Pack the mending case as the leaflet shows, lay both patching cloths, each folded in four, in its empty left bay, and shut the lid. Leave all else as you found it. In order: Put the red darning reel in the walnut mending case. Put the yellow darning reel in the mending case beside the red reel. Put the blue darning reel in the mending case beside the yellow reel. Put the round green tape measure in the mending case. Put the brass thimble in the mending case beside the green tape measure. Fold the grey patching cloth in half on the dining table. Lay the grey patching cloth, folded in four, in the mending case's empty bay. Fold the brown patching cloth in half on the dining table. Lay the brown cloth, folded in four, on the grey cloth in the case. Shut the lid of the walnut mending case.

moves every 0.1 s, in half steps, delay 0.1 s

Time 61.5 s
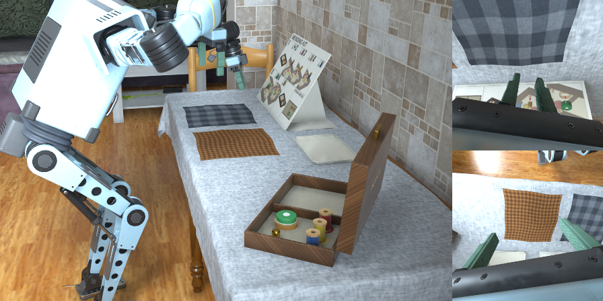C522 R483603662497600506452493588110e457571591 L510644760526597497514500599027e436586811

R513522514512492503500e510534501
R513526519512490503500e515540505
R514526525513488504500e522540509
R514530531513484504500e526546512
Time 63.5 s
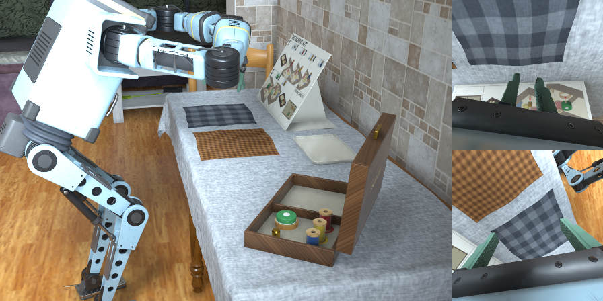C522 R490630713485598514402483513110e492592628 L510644760525597497514500599027e436586811

R502510528491476487500e519472543
R503510524491480487500e515470540
R505508518493482488500e511470534
R506506514493484490500e509474528
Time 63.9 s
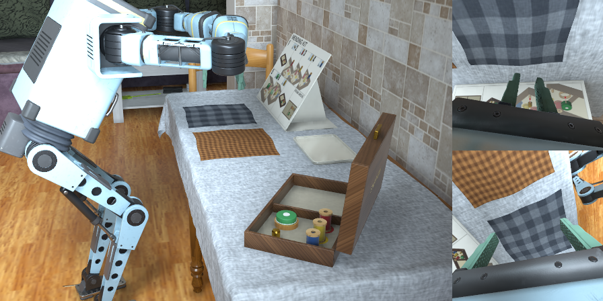C522 R490632718493600506400493497110e496586637 L510644761526597497514500599027e436586811

R505506510492488491500e507478527
R504504507494490492500e505480520
R503502505497492495500
R503502503499496498500
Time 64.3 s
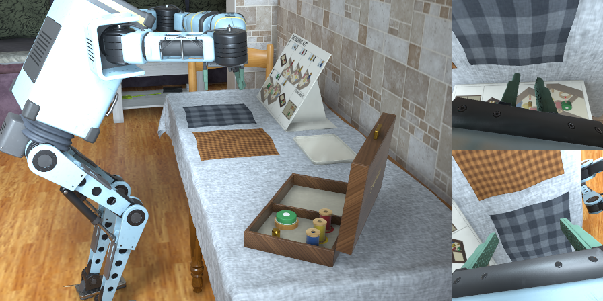C522 R491633721499600501401499487110e498581643 L510644761525597497514500599027e436586811

hold
hold
hold
R500504500 L495500503498488501500
R500510500 L490500505497478503500
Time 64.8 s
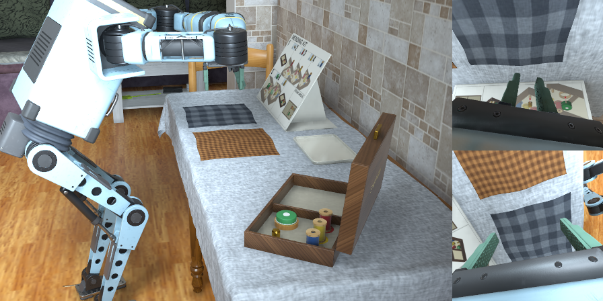C522 R492633721500600500401500486110e498580644 L510644760526597497514500599027e436586811

R500516500 L485502508497470503500
R500518500500500500497 L483502509497466503500
R500520500 L483502509494464505500
R500522500500500500495 L485500510494464505500
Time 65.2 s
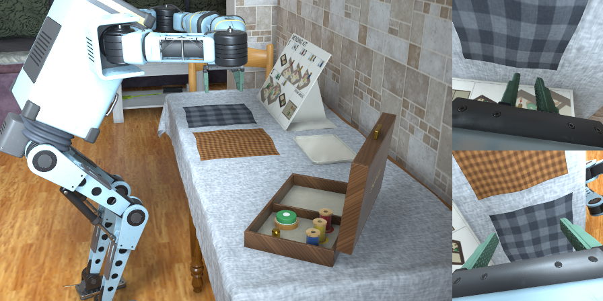C522 R492636721500600500401500486108e498582644 L507644762524597500493502600027e436586813

R500524500 L483502508496464505500
R500526500500500500493 L483502508497464503500
R501526498e499506502 L483500509495464503500
R500526500500500500492 L483500509494464505500
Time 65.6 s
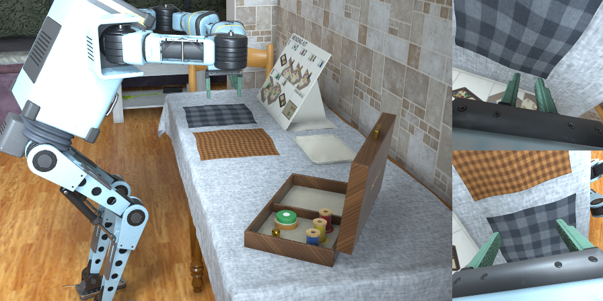C522 R492642721500600500401500486096e498585644 L503644764520598503466505594027e435586814

R500522500 L483502508494464505500
R500520500500500500492 L481504507496464505500
R500516500 L481502507496464505500
R500514500501500498492 L481502507494464505500
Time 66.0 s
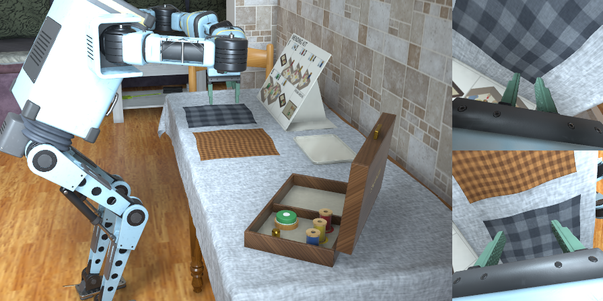C522 R492647721500600500401500487080e498586644 L499645766516599504441506581027e434587816

R500512500 L483504509495464503500
R500510500498500499492 L483506509497464503503
R500510500 L483510508496464505500
R500510500500500500493 L483512508494464505503
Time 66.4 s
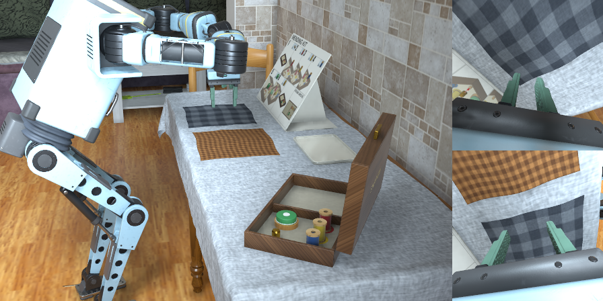C522 R492649721500600500401500487064e498588644 L496645768512599505421506561028e433587818

R500512500 L483514508494464505500
R500510500500500500493 L481514507494464505503
R500510500 L481516507494464505500
R500510500500500500496 L483518508497464503500
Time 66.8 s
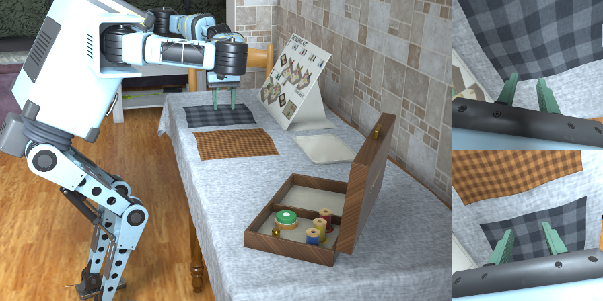C522 R492652721500600500401500487050e498589644 L492648769507600504407505537034e431590820

R500508500 L483520508497464503500
R500506500500500500496 L483520508494464505505
R500504500 L483518508494464505500
R500504500 L484518506497466503500
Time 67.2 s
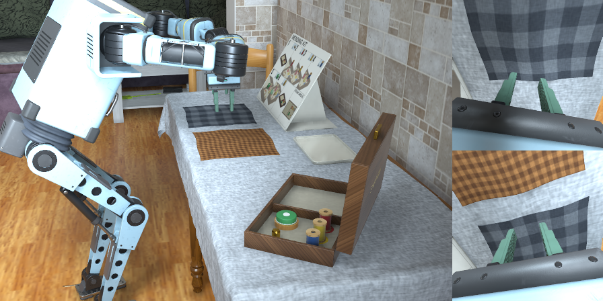C522 R492654721500600500401500487042e498590644 L488653771503600502400503510039e429593822

R500504500 L486514504497472503500
R500504500 L491512503497480503500
L495506503498490501500
R500500500500500500497
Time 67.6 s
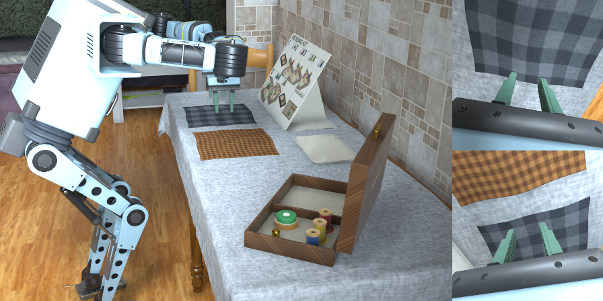C522 R492654721500600500401500487042e498590644 L485656772500600500401500488039e428596824

R500500500500500500497
hold
hold
hold
R504526507 L503522511500498500500
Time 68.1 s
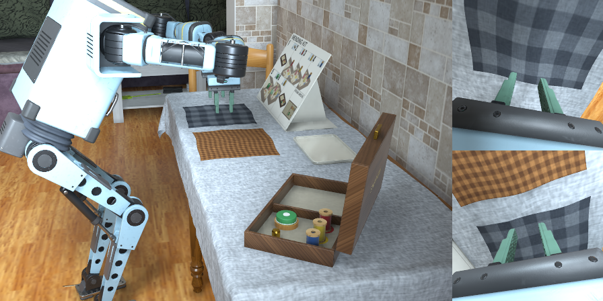C522 R492655721500600500401500487039e498590644 L485656772500600500401500487039e428596824

R506550514502498501500 L505544520
R505556512e500522513 L502550515502498501500
R503544505 L500540506
R501524502 L500522500
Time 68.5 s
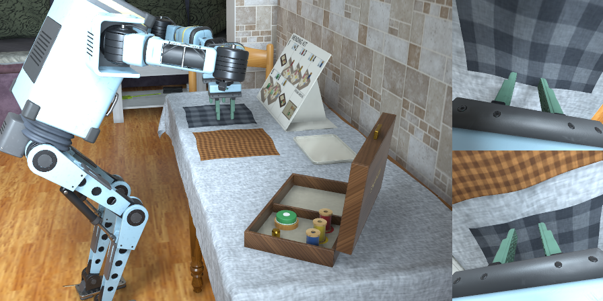C522 R493663723500600500401500486039e498594647 L485663775500600500401500485039e427600824

R500508500
L500502500
hold
hold
R500502500
R500504500 L500504500
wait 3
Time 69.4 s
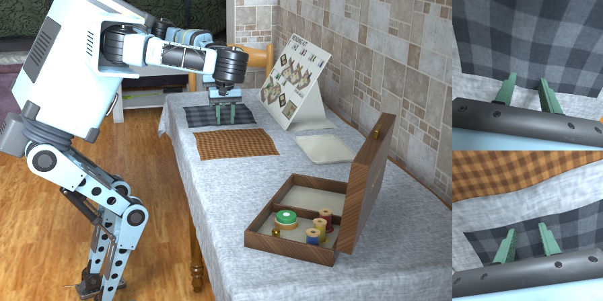C522 R493666723500600501401500486039e498596647 L485666775500600501401500485039e427601824

R499504502498500499490 L501504498498502499490
R499504502498500499490 L501504496498502499490
R499504502500500500490 L501504498500500500490
R502504501500500500490 L501504498500500500490
R500504500500500500490 L501504498500500500490
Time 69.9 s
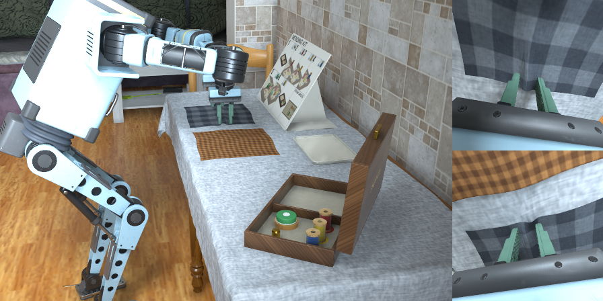C522 R493666723500600500401500486028e498596648 L485666775500600500401500486029e427601824

R500504500500500500490 L500504500500500500490
R500504500499500502490 L500504500500500500490
R500504500499500502495 L502504501500500500495
hold
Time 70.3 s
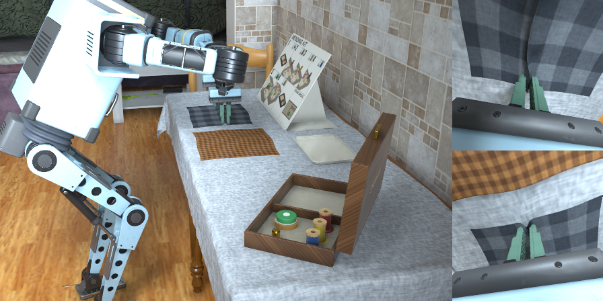C522 R493666724500600500401500486009e498596648 L485666775500600500401500486009e427601824

L500504500
hold
hold
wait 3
R501476502499500498500 L503474503499500498500
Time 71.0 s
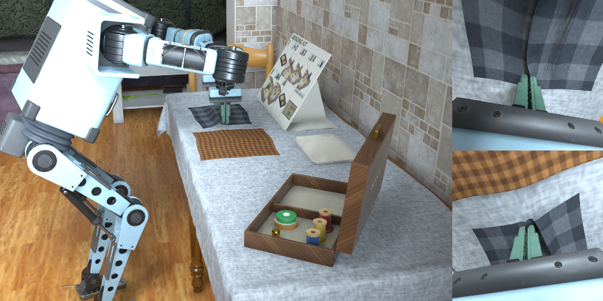C522 R493666724500600500401500486003e498596648 L485666775500600500401500486003e427601824

R506444508499500496500 L507444504499500496500
R508422515502500494500 L508422509500500494500
R507416519502500494500 L506416514502500494500
R506416531500500494500e507454525 L507414527502500492500
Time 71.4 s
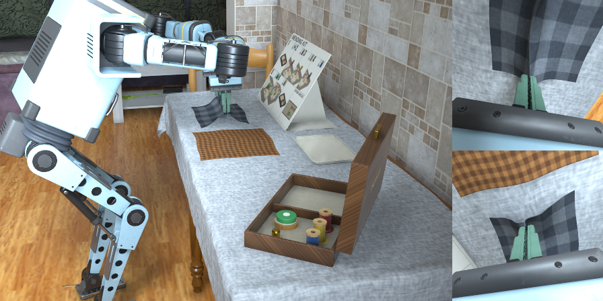C522 R494653726503600500401503486003e499591649 L487653776503600500401503486003e426596826

R507420542500500494500e507454540 L506420537500500492500
R505426554502500494500e505460547 L504426551500500494500
R503434559502500494500 L504434557501500496500
R502450551 L504450551501500496500
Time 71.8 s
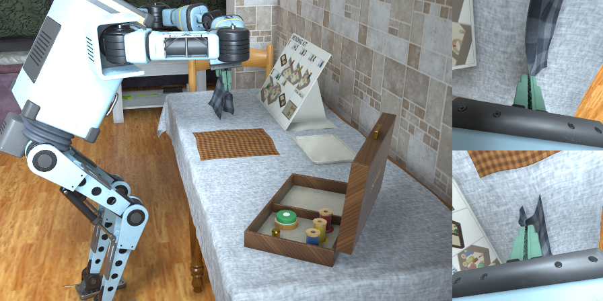C522 R495636736508600501401508486003e500582656 L488636785509600501401509486003e423587831

R501464538501500496500 L501466538501500496500
R502480521 L500480521
L500492506
R500500500
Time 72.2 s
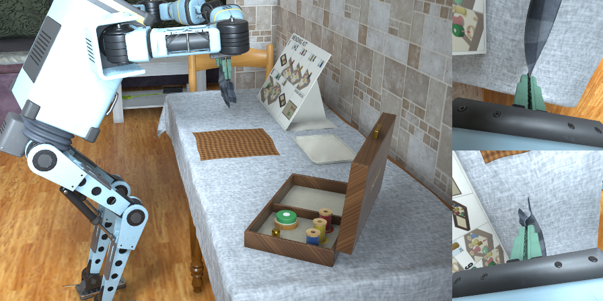C522 R496630743510599501402510486003e500578665 L488629792511599501402511486003e419583835

hold
hold
hold
hold
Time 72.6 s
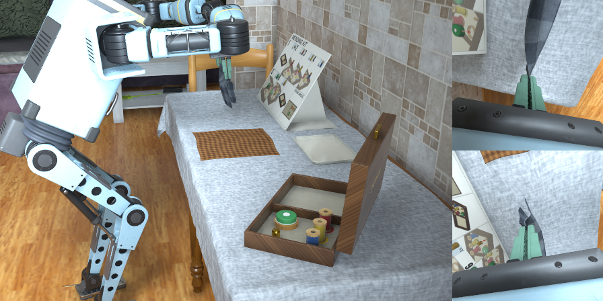C522 R496630742510599502402510486003e500578665 L488629792511599501402511486003e419582835

hold
hold
hold
hold
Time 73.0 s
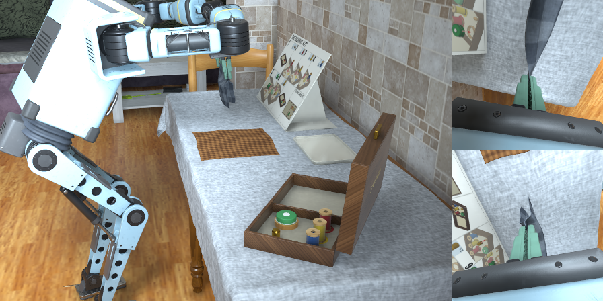C522 R496630742510599502402510486003e500578665 L488629792511599501402511486003e419582835

hold
R494522498 L494524498
R486544498 L487546496
R476554497 L474556495
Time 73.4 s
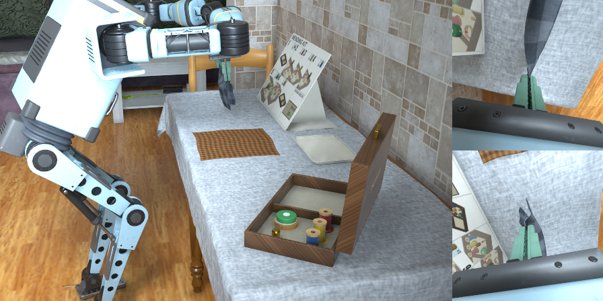C522 R495633742510599502402510486003e500579665 L487633792511599501402511486003e419583835

R464552494499498498500 L466552494
R454548493e500518506 L456548493
R450546494501500498500e500518506 L448546493
R448544493e499522510 L448544493501500498500
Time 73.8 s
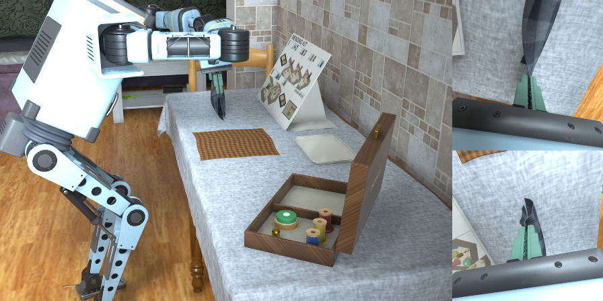C522 R486644741511599501402511485003e500584665 L479644791511599502402511486003e415590839

R446546492501500498500e499526512 L447546491
R447546491e498526514 L447546491
R447546491 L447546491499500498500
R448544493 L448544493
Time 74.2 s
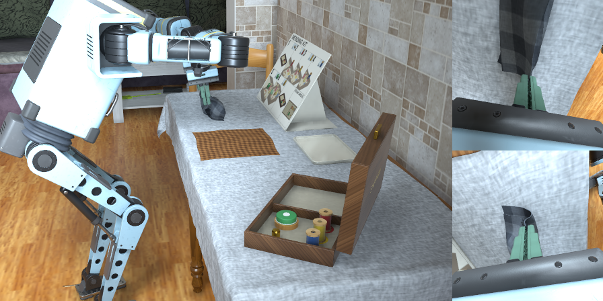C522 R475654739513599502402513485003e500589668 L468654789512599502402512486003e408595843

R450544494501500498500 L448544493
R456538495 L454538493
R464530494 L462532493e483510508
R480516496 L480518498500500500500
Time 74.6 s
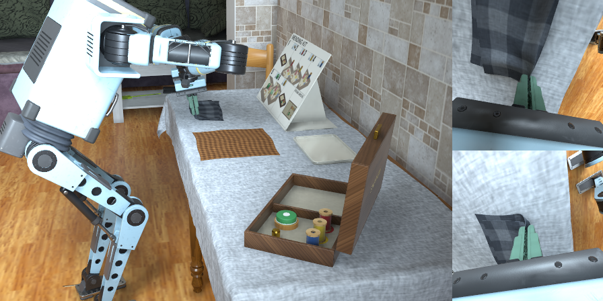C522 R464663738514599502402514486003e499596672 L457663787513599501402513486003e402600846

R494506498
L500500500
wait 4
R500500500501500498515 L498500499501500498515
R498500499
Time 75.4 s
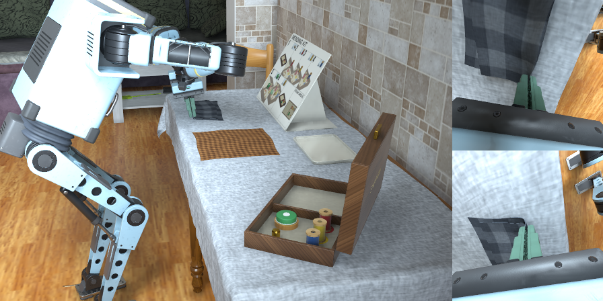C522 R463664737513599502402514485003e499598673 L455664787513599501402513486003e401601847

L498502499
R496498501 L496498499
R478484498 L478484498
R463468498500502500500 L466468496502498501500
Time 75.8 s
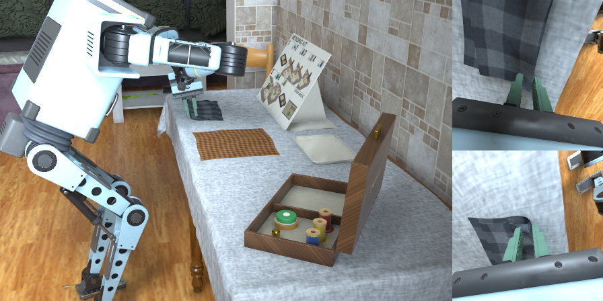C522 R462664737514599502402514486018e499598674 L455664787514599502402514486018e400601847

R472458504502512501500 L490458493501488502500
R491458510504522499500e499480516 L523458492501478504500
R504472516506530500500e501484511 L548470493500470506500
R505486518506534500500 L556486494502464509500
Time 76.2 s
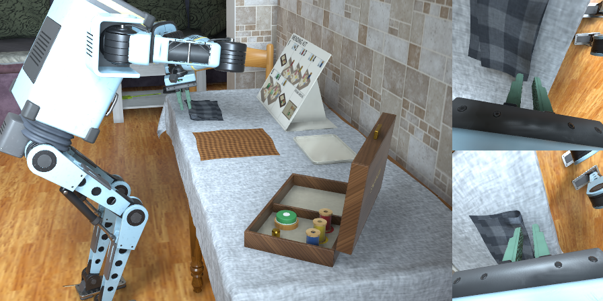C522 R457656738515599502401515494018e499595678 L453656786513599504403513478018e402597847

R505492518507536498500 L559490492502462509500
R505494518509536498500 L559492492502464507500
R506494516509536498500 L559492492500464506500
R506492516509536498500 L557492492500464506500
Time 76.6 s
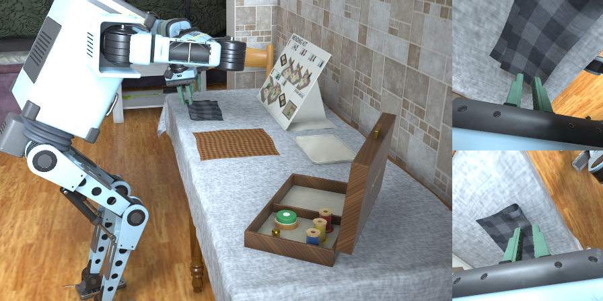C522 R458653742516599504404515522018e498595680 L465653784505600507413508452018e413597839

R505492518509536498500 L557492492502464507500
R505494518507536498503 L555492491502464507503
R505496518507534498500 L549494489501464504500
R503496520509534498504 L539496487501462504504
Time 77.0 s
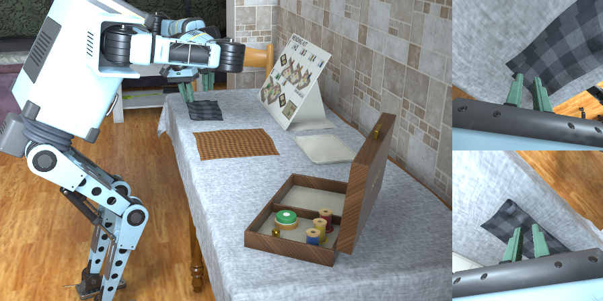C522 R459652746519598504413514548021e497597683 L478652782496600508429503430021e423596830

R502498521509536498500e495502515 L528498483502462507500
R502502521508536500505 L518500480502464507505
R501504523508536500500 L508504479500464506500
R500504523507534498506 L500506477500464506506
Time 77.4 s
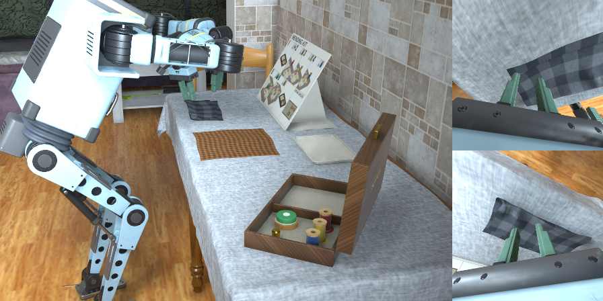C522 R460651750521598505430511570030e496598686 L485651778489599507451501413030e429596822

R499504525507534498500 L499506477500464506500
R501504525509536498506 L499506475500464506506
R501506525509536498500 L501504475502464507500
R501506523509534498505e492504521 L501504475502464507505
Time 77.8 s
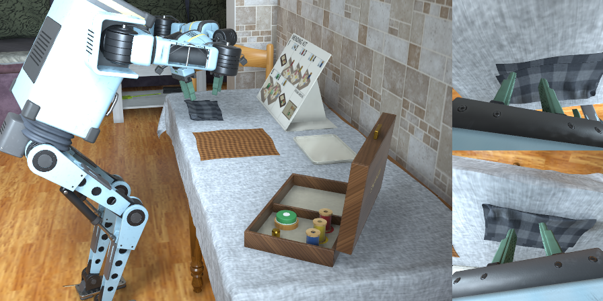C522 R460652756523597505452507587042e494601691 L484652773482598503477499403042e432598817

R500504523509534498500e493490523 L500506477500464506500
R500504523507534498503e492484527 L499506477500466506503
R501502519506528500500e494486519 L499504481500472506500
R500502513504520499500e494498513 L500502485501478504500
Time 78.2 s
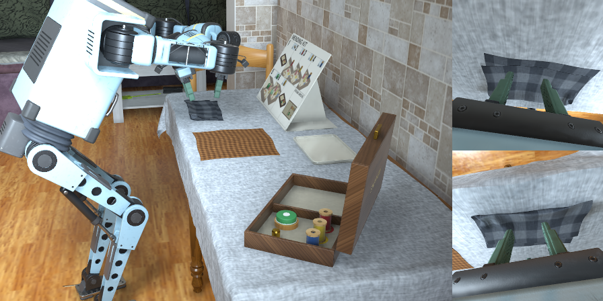C522 R460653761525597504476503597050e492600696 L485653768477597499504500400050e434600813

R500502506502510499500 L502500492499488502500
hold
R500500500
hold
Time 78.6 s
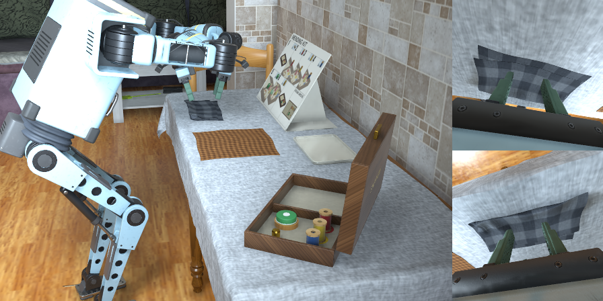C522 R460654763526596503486501599050e491600698 L485654766475597496515500401050e434600811

R500504500 L498504499
R505526497502502501500 L496526493500502500500
R510548495 L496550486500504500500
R507552496499502502500 L498554487
R502542499 L498544493500502500500
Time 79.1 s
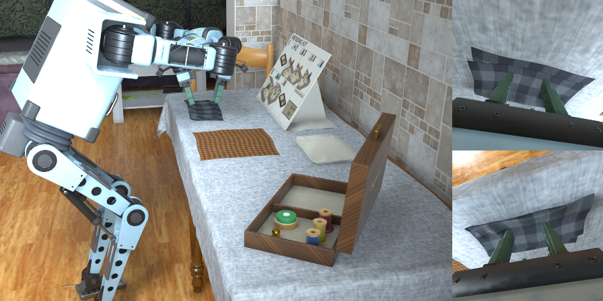C522 R461659762526597504487500599050e491603696 L484659764475597497513500401050e434603810

R500524500 L498524499
hold
hold
hold
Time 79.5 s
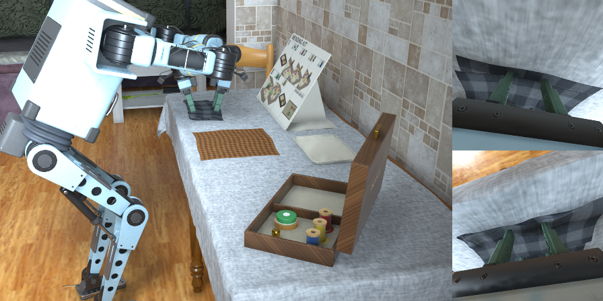C522 R461665762525597503487500599050e490606696 L484665764475597497512500401050e434606809

hold
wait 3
R500502500 L500502500
L500504500
R502504501 L498506499
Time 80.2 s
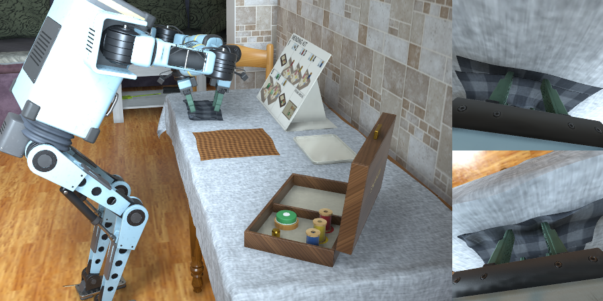C522 R461665762525597503487500599050e490606696 L484665764475597497512500401050e434606809

L498508499
hold
hold
hold
R502504501 L498506499
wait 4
R502504499501502498490 L498506501501500502490
R504504499501502498490 L496506501501500502490
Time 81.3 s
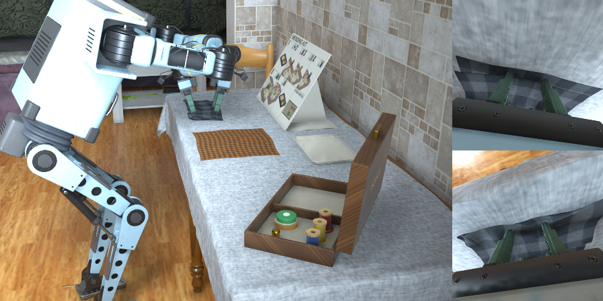C522 R461665762525597503487500599050e490607696 L484665764475597497512500401050e434606809

R504504501500500500490 L496506499499500502490
R502504501500500500490 L498506501499500502490
R502504501500500500490 L498506501501500502490
R502504501500500500490 L498506501502500501490
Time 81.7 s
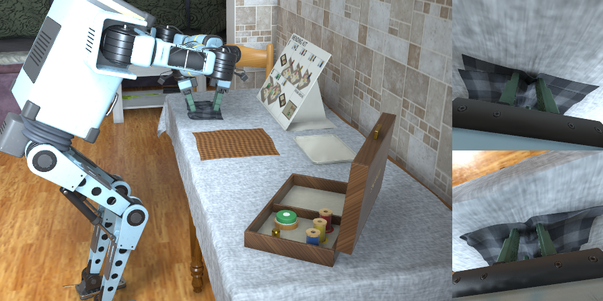C522 R462665762526597503488500599031e490607696 L483665763474597497512500401030e434606809

R500504500500500500490 L499506502500500500490
R500504500500500500490 L499506502500500500490
R500506500500500500492 L499506502500500500491
R502506501500500500494 L499506502501500502494
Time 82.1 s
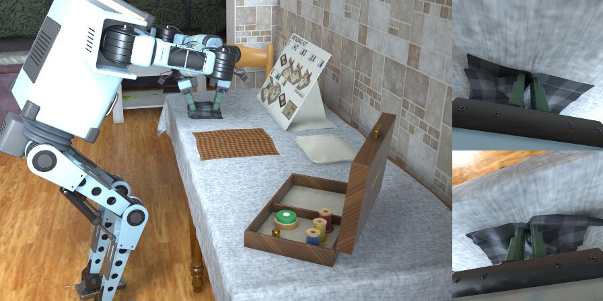C522 R462665762526596503488500599012e490606696 L483665763474597497512500401012e434606809

hold
L499506502500500500500
hold
hold
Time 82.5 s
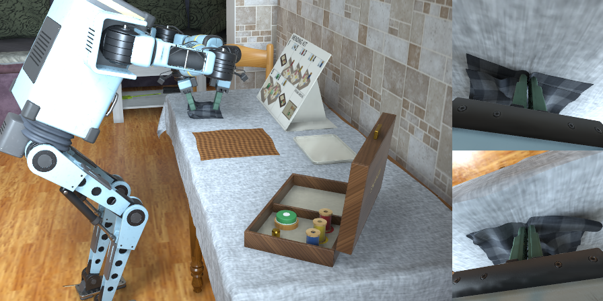C522 R462665762526596504487500599004e490606696 L483665763474596497512500401005e434606808

L499506502502500501490
hold
hold
R502478499 L499478502
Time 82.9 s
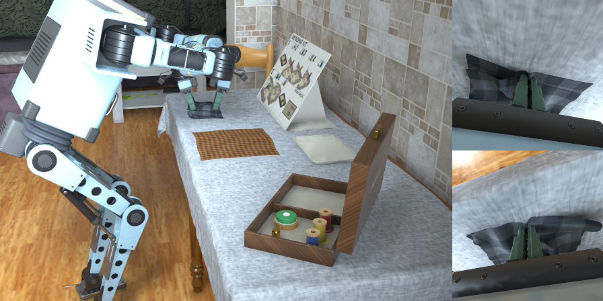C522 R462665762526596504487500599004e490606696 L483665763474597497512500401004e434606808

R502450499499502502500 L498450501
R502428501499502502495 L498428499
R502420501e509450505 L498420499e505452512
R502416501e510426507 L501416498e507438510
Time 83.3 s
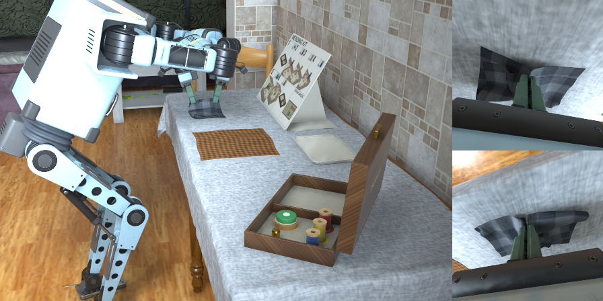C522 R462656762525597503488500599002e491603696 L483656764474597498512501401003e435602810

R502416501e508420507 L499416498e506432508
R502416501e505416504 L498416499e505426504
R499418502e502420501 L500418500498498499500e501422504
R499432502e498430499 L500434500e499440502
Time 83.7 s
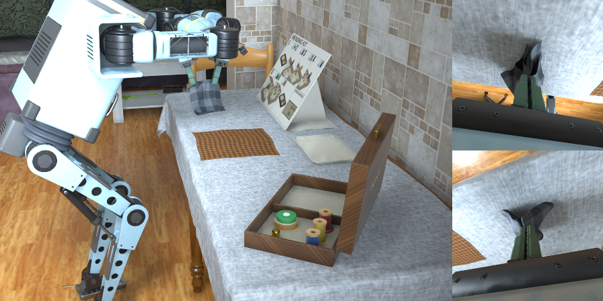C522 R463637762526597503488500599001e493586697 L483637763474597498512501401003e436587812

R500450500e496442499 L500450500
R500474500e499468496 L502474501499500502500
Re498486499
hold
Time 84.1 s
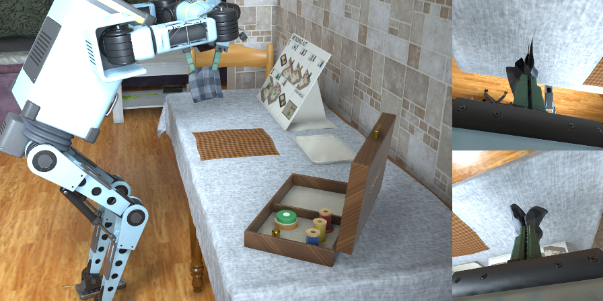C522 R462626762526597503488500599001e493574697 L483626764474597497513500401003e436578812

hold
hold
hold
hold
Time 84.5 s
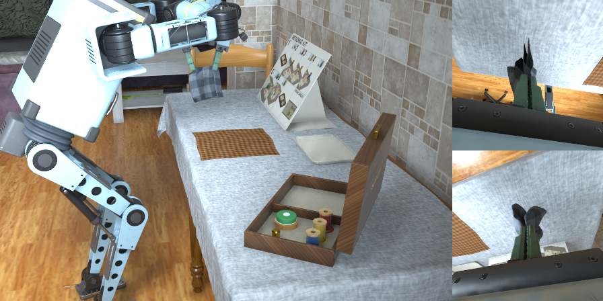C522 R463626762525597503488500599001e493573697 L483626764474596497513500401003e436578812

hold
hold
hold
hold
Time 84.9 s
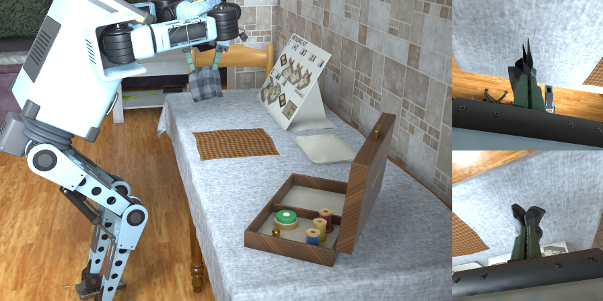C522 R463626762525597503488500599001e493573697 L483626764474596497513500401003e436578812

hold
hold
hold
hold
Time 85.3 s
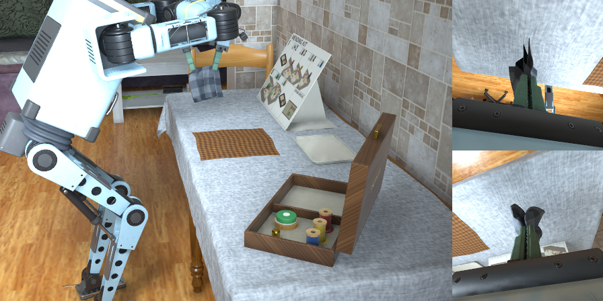C522 R463626762525597503488500599001e493573697 L483626764474596497513500401003e436578812

hold
hold
hold
hold
